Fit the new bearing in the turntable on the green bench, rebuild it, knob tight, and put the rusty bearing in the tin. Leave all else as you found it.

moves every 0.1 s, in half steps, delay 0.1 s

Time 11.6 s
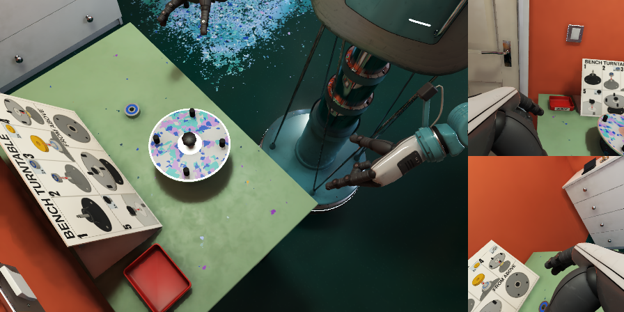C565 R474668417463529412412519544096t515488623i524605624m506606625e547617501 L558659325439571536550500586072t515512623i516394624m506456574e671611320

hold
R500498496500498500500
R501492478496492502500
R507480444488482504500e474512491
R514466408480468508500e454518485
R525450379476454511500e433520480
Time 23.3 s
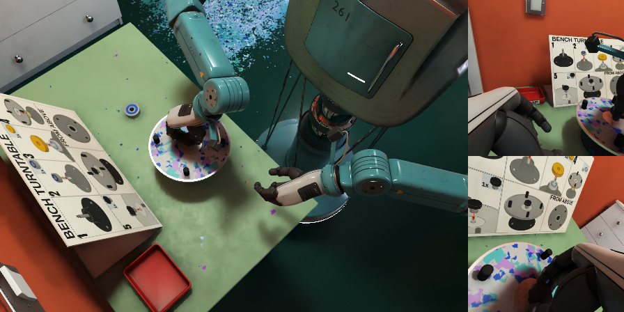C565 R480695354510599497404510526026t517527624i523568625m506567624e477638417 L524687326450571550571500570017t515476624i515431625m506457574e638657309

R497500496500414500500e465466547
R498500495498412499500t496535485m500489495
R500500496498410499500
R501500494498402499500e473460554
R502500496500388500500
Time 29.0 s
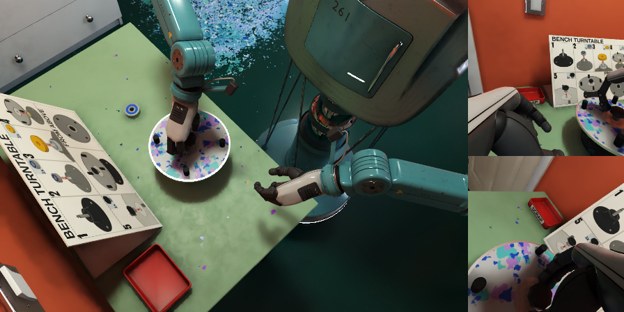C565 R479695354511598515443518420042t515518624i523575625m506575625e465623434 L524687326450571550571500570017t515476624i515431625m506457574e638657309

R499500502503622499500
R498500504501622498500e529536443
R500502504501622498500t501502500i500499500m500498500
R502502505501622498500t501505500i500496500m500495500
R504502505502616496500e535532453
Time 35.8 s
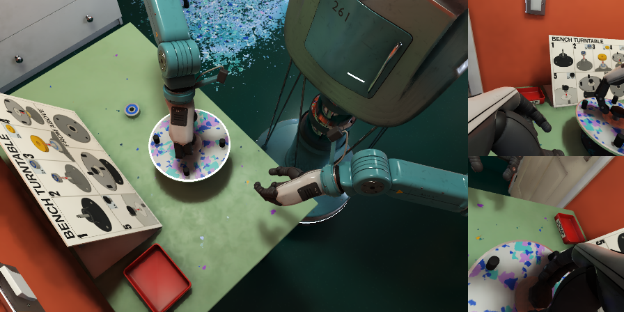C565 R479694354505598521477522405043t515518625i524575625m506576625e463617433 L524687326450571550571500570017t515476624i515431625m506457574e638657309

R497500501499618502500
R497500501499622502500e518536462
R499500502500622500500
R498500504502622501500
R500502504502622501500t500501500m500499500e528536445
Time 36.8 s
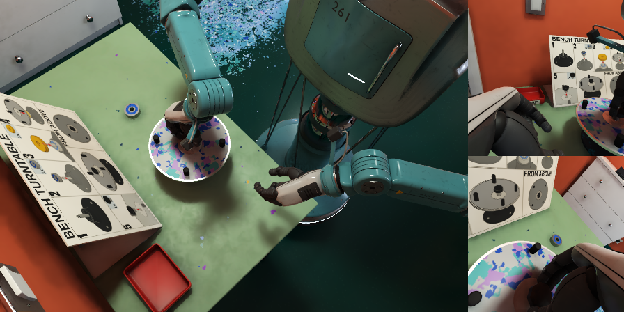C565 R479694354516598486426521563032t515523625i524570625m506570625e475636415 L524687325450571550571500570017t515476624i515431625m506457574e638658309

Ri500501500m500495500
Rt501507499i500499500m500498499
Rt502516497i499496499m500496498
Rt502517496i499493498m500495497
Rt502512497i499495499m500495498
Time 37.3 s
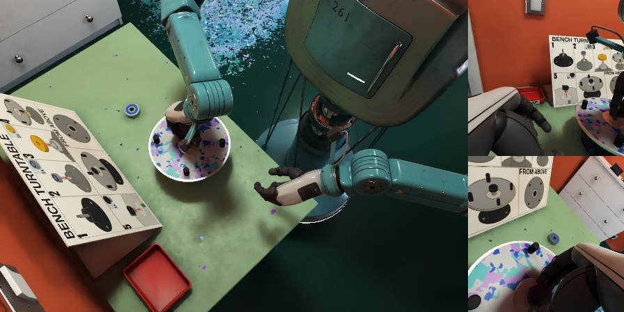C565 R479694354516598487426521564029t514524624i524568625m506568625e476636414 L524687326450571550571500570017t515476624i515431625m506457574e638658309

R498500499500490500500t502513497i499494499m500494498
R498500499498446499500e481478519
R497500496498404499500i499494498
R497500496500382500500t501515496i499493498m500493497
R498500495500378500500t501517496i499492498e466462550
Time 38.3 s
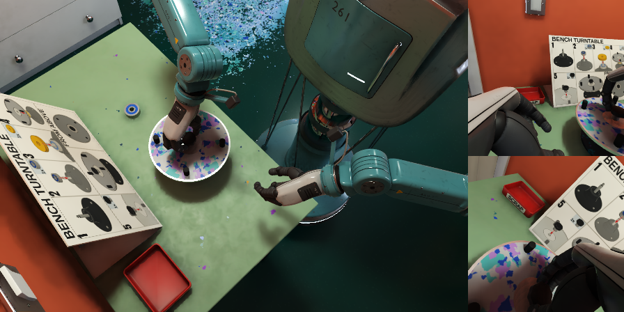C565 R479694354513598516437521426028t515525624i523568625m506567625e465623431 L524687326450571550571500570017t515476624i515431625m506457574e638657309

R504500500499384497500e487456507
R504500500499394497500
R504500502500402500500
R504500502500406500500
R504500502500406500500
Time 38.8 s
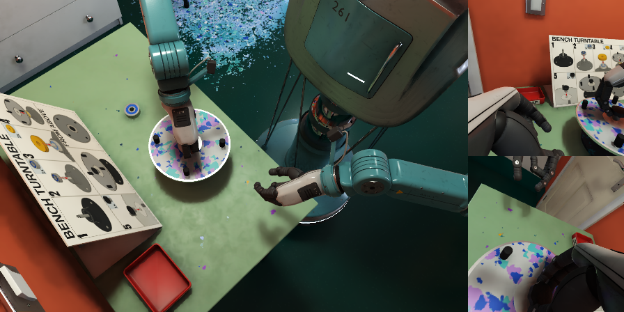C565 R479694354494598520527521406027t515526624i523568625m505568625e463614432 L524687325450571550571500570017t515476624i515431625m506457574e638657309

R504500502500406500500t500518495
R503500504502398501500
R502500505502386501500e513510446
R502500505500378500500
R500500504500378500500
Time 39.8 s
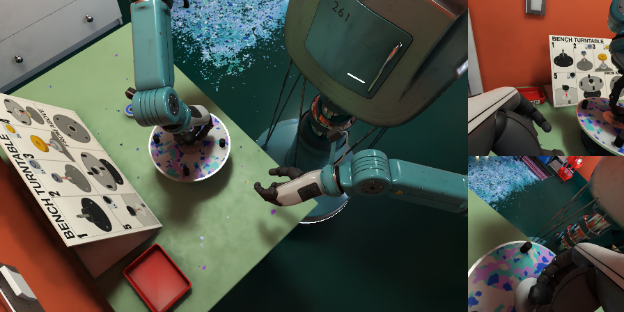C565 R480694354486598485571521568027t514525624i523568625m505568625e470616408 L524687325450571550571500570017t515476624i515431625m506457574e638657309

R496500503501382503500t500516496i499492498m501493498
R496498503499418502500t500507498i500497499m500497499
R497498501500466500500t500499500i500501500m500501500
Ri500502500
Rt500499500i500502500m500502500
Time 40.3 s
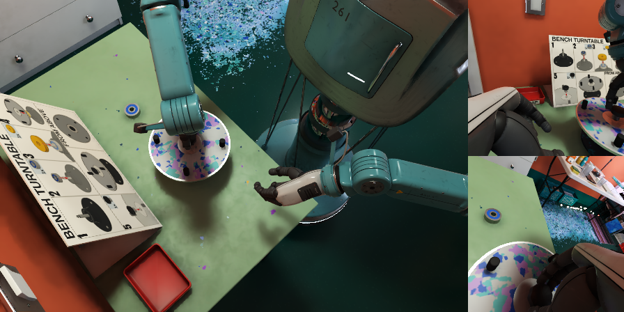C565 R479694354498598480510520597031t514523624i523569625m506569625e473614402 L524687326450571550571500570017t515476624i515431625m506457574e638657309

R500500500t500499500i500503500m500503500
Rt500496500i500505500m500505500
Rt501495500m500505500
Rt501497500i500503500
Rm501502500
hold
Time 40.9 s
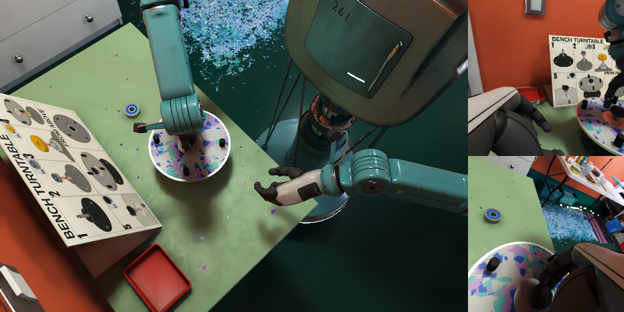C565 R479694354498598480511520597042t515518624i524575625m506575625e473614402 L524687326450571550571500570017t515476624i515431625m506457574e638657309

hold
R503500499500548500500e497502505
R504500500500598500500
R503500499500620500500e489512524
R502502496500620500500
R502500496500620500500
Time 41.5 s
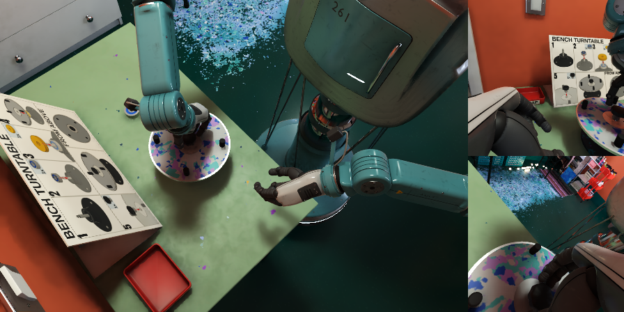C565 R479694354485598486569521569042t515518624i524575625m507576625e471615405 L524687325450571550571500570017t515476624i515431625m506457574e638658309

R502500496498622499500e477506556
R501500498498620499500
R499500497500620500500
R499500497500620500500e480492562
R497500496498618499500
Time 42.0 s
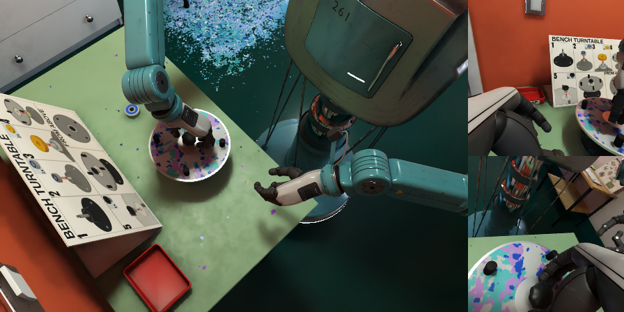C565 R479694354480598507593521469042t515518624i524575625m507576625e466617419 L524687326450571550571500570017t515476624i515431625m506457574e638657309

R497500496498610499500
R499500497498600499500e490480535
R501500498500594500500
R498500499500592500500e497502526
R497500501498592499500
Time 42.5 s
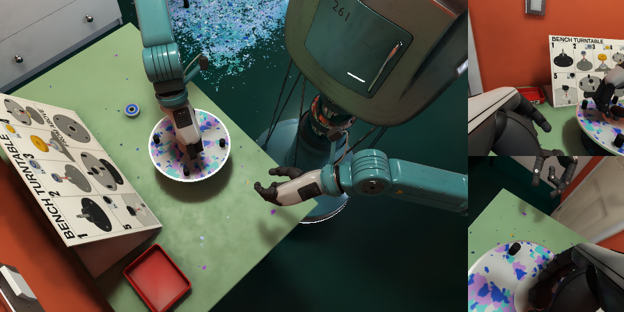C565 R479694354494598520528521407042t515518624i524575625m507576625e463612430 L524687326450571550571500570017t515476624i515431625m506457574e638657309

R497500501498598499500
R497500501500602500500
R496500500500608500500e508530489
R496500500500616500500
R497500501500620500500
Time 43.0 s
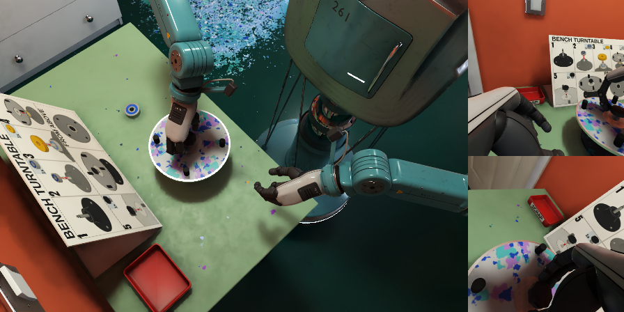C565 R479694354513598517442521421042t515518624i524575625m507576625e464619433 L524687326450571550571500570017t515476624i515431625m506457574e638657309

R498500504500622500500e521534452
R500500504502622501500
R501500503502622501500
R503502504502622501500t500506500i500496500m500495500e531536446
R502502505503622499500
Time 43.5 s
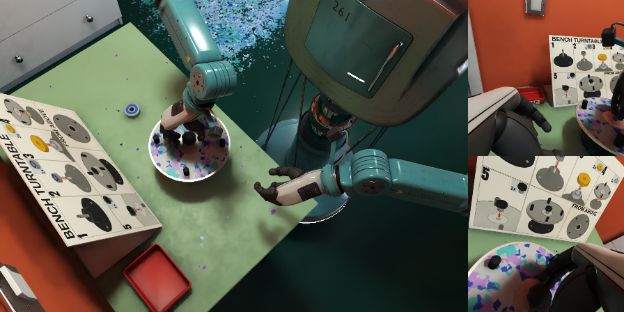C565 R479694354521598495404521517042t515519624i524575625m507575625e470629422 L524687326450571550571500570017t515476624i515431625m506457574e638657309

R503500504503594499500i500495500m500495500
R504502502502546501500t501500500i500496500m500495500
Rt501499500i500496500m500495500
R500500500500502500500i500496500m500495500
Ri500498500m500501500
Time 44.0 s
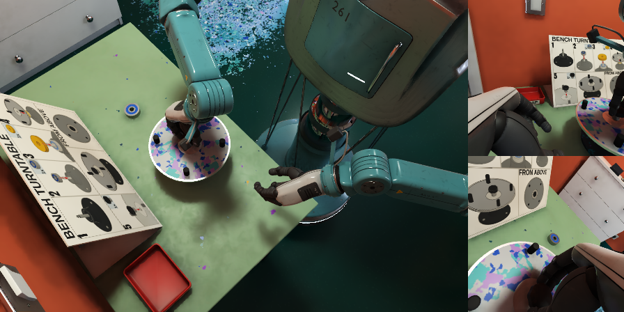C565 R479694354515598486426521564032t515521625i524568625m507568625e475634414 L524687326450571550571500570017t515476624i515431625m506457574e638657309

Rt501508499i500498500m500497499
Rt501516496i499494498m499494497
Rt502518496i499492498m499492497
R500500500500490500500t501512497i499494498m500493498
R498500499500450500500t501513497i499493498m500493498e482480516
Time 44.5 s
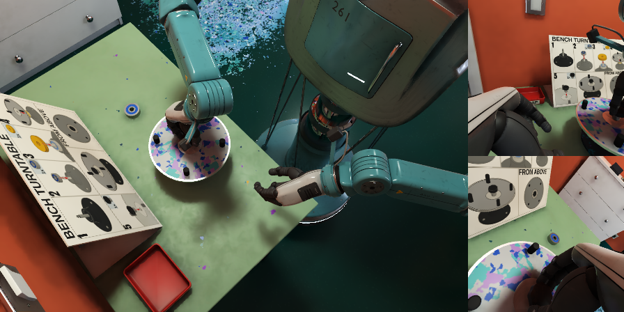C565 R479694354516598486426521564028t515524624i524567625m506567625e475634414 L524687326450571550571500570017t515476624i515431625m506457574e638657309

R497500496500406500500
R498500495500384500500
R500500496500380500500e468464551
R502500496501380498500t500514497i499492498m500493498
R502500496501380498500t500513497i499493498e474462552
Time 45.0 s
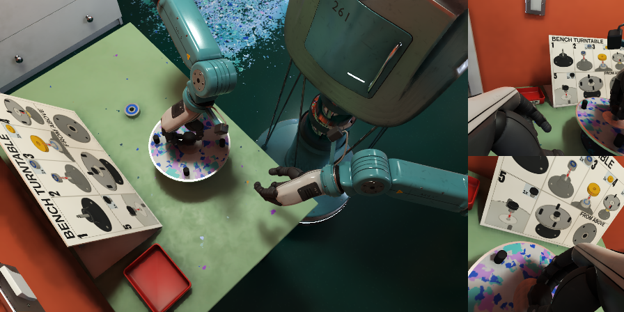C565 R479694354520598504404520482028t515524624i523567625m506567625e469627422 L524687326450571550571500570017t515476624i515431625m506457574e638657309

R504500497499378497500t500514497i499492498
R505500498498380499500t500516496m500492497
R504500500498384499500t500518496i499490498m500491497e486462526
R504500500501388498500t500519495m500490497
R504500502501396498500t501518495e490458493
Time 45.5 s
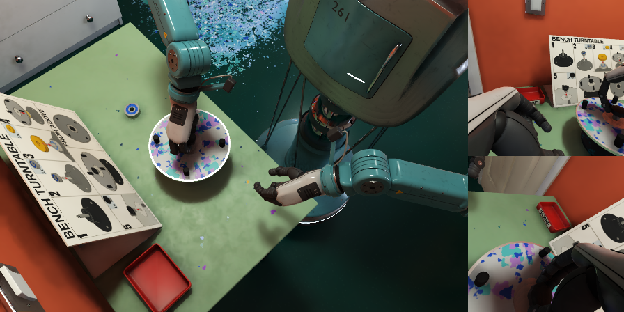C565 R479694354506598520471520407027t515525624i524568625m506567625e464618433 L524687326450571550571500570017t515476624i515431625m506457574e638657309

R504500502501406498500
R504500502500410500500
R503500504500410500500
R503500504500408500500t501516496m499490497
R503500504502400501500t500515496i499491497
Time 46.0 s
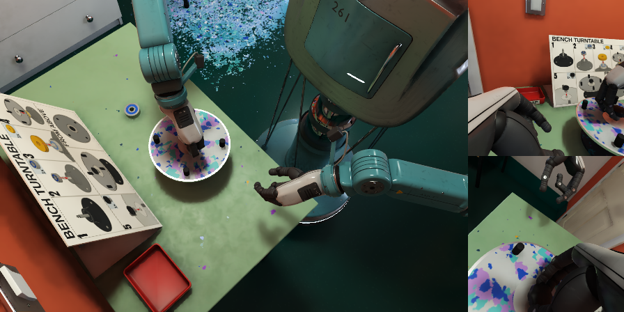C565 R480694354489598517552520417027t515525624i524568626m507568625e463612430 L524687325450571550571500570017t515476624i515431625m506457574e638658309

R502500505502388501500t501517495i499490497m500490496
R500500504502380501500t500512497i499492498m500492497e517510439
R500500504502378501500t501513497
R499500506502378501500t501512497i499493498
R497500505500380500500e522498439
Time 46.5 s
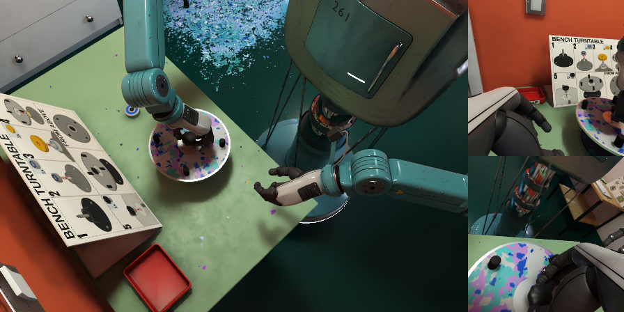C565 R480694354480598499598520503028t515525624i524567625m506567625e466616417 L524687325450571550571500570017t515476624i515431625m506457574e638657309

R497500505499380502500
R496500503499378502500
R496500503501378503500e517484459
R495498502499380502500
R496498500500406500500t500507499i500497499m500497499
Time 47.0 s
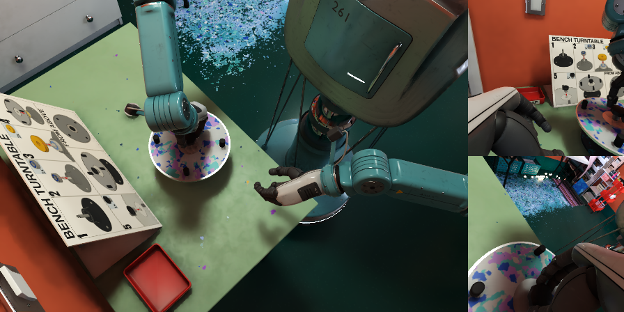C565 R480694354492598481541521589028t515524624i524567625m506567625e471614404 L524687326450571550571500570017t515476624i515431625m506457574e638658309

R498498499500452500500t499500500i500500501m500500501
Rt500499500i500501500m500501500
R500500500t500499500i500501500m500501500
Rt500498499i500502499m500502499
Rt500497500i500503500m500503500
Rt500495500i500505500m500507500
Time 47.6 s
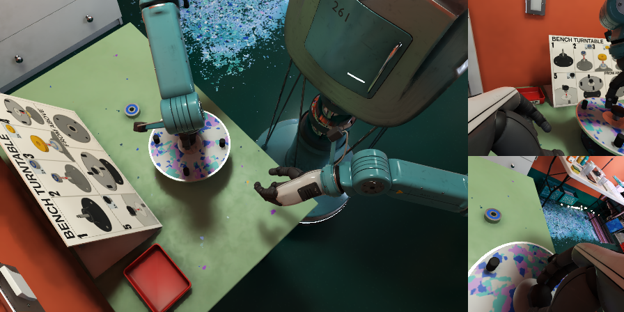C565 R479694354498598479511521597033t514521624i524570625m506569625e472613402 L524687326450571550571500570017t515476624i515431625m506457574e638658309

Rt500497500i500505500m500505500
Rt501499500
hold
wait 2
R500500500502546501500e500504500
R503502499503592499500
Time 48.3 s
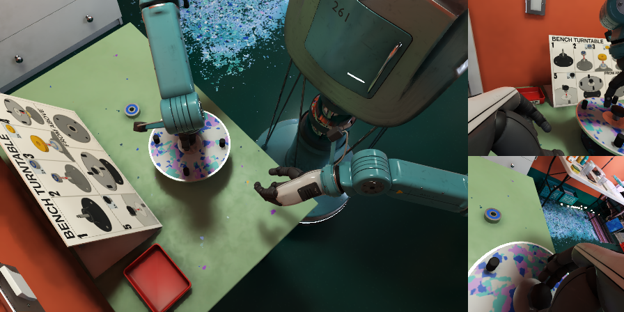C565 R480694354498598479511521597042t515518624i524575625m506575625e472613402 L524687326450571550571500570017t515476624i515431625m506457574e638658309

R504502497503612499500
R504500497501612498500e488512530
R501500498501612498500
R502498496501612498500
R501500498502612496500e477502556
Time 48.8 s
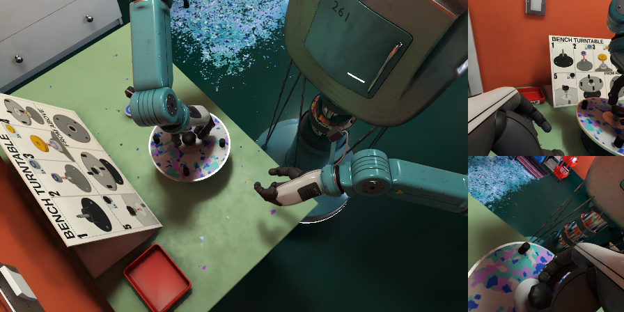C565 R479694354483598491585519548042t515518624i524575625m506575625e470616408 L524687325450571550571500570017t515476624i515431625m506457574e638657309

R499500497499612497500
R497500496499612497500
R499500497497612496500e482490567
R498500499496608498500
R498498499498602499500
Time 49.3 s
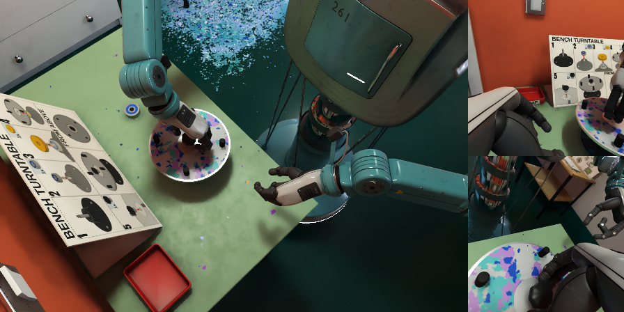C565 R479694354485599509586517451042t515518624i524575625m506575625e464616424 L524687326450571550571500570017t515476624i515431625m506457574e638657309

R498500499498592499500
R498500499496584498500
R500500500496582498500
R502500501498584499500
R499500502498586499500
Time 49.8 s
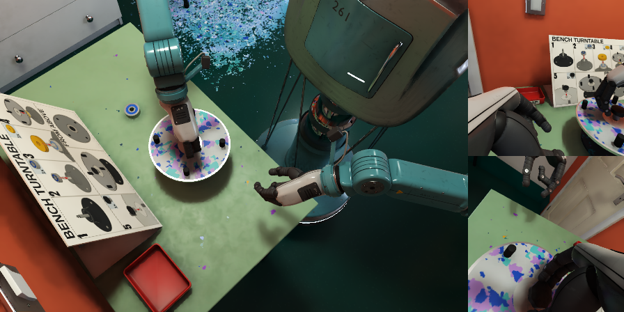C565 R479694354497599515521515403042t515518624i524575625m506575625e462612434 L524687326450571550571500570017t515476624i515431625m506457574e638657309

R496500500497592501500
R496500500497602501500
R498500499496610503500
R498500499498612504500e517542457
R500500500498614504500
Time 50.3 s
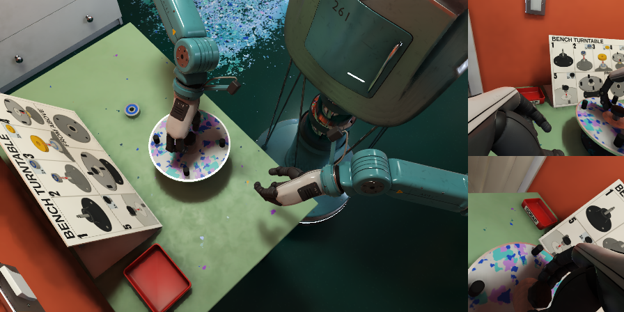C565 R479694354509599510439514422042t515518624i524575625m506575625e465622435 L524687326450571550571500570017t515476624i515431625m506457574e638657309

R499500502501614503500e526538435
R501500503501614503500t500505500i500496500m500496500
R501500503503614504500m500495500
R504502502503596504500t500505500i500496500m500495500e536532442
R504502502504554502500t500501500i500496500m500495500
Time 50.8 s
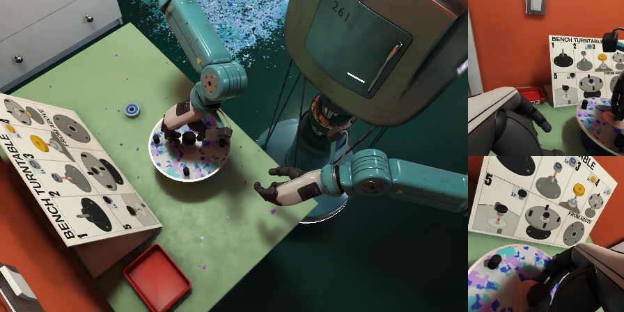C565 R479694354511599498402511513035t515522624i524572625m506572625e472633419 L524687326450571550571500570017t515476624i515431625m506457574e638657309

R500500500t500498500i500496500m500495500
Ri500496500m500495500
Ri500496500m501500500
Ri500496500m500501500
Rt500504500i499500500m500498499
R503500499500482500500t501511498i499497499m500494498
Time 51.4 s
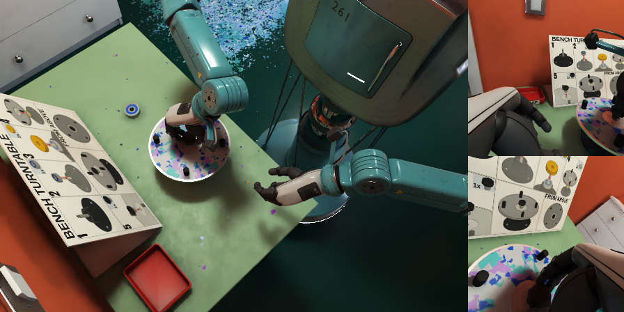C565 R479694354510599497407510536032t515521624i524567625m507567626e475635415 L524687326450571550571500570017t515476624i515431625m506457574e638657309

R501500498498440499500t501515497i499494498m500492497
R499498497498404499500t501512497i499493498
R501498498500390500500t500513497i499492498m500491497e462458561
R501498498500388500500t500515497i499491498m500490497
R503498499501388498500t500517496i499490498
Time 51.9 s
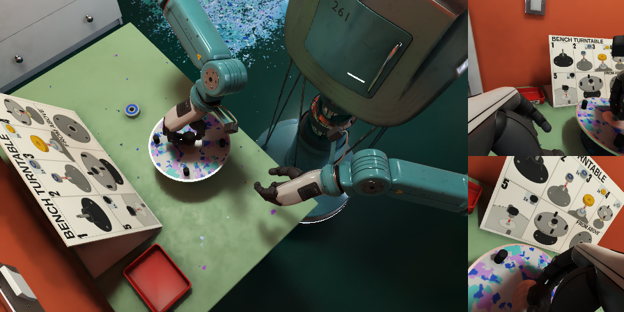C565 R479694354510599502403510478027t516524624i524567625m507566625e469629424 L524687326450571550571500570017t515476624i515431625m506457574e638657309

R503496499501386498500t500518495m499490496e477454560
R504498500499386497500i498490497m499489496
R504498500499392497500e484450530
R504498502499404497500e485444506
R503498504501416498500
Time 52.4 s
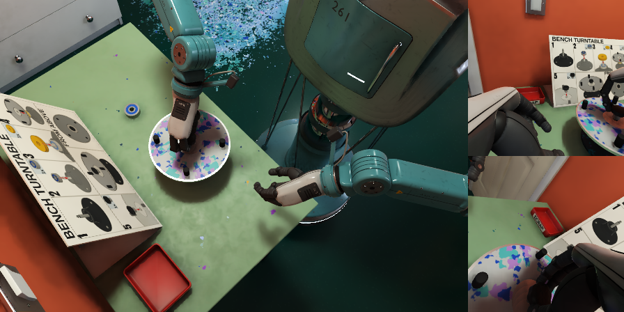C565 R479694354503599510469511406027t516525624i524567625m506566625e463617437 L524687325450571550571500570017t515476624i515431625m506457574e638657309

R503498504501424498500
R501498503501430498500
R501498503503434499500
R501498503502432501500e503516486
R501496503503422499500e510550490
